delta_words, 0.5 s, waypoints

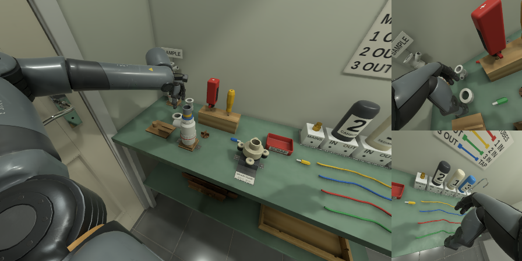R 442 250 162, 0 100 0, 85 0 52, 74, tips 17 1 123, 28 92 125, 6 92 124, -13 40 67. L -81 354 603, -2 100 -1, -25 -2 -97, 63, tips 17 -7 124, 27 -86 125, 6 -87 125, -13 -40 67. Base. Camera 482, 0 66 75, 100 0 0

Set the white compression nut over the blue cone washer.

R right 0 close 1t500500500i500500500m500499500r500500499 L left 13 down 62 away 35 tipaway 1 ccw 19 open 1t499501500i500500500m500500500r500500499 B500500500
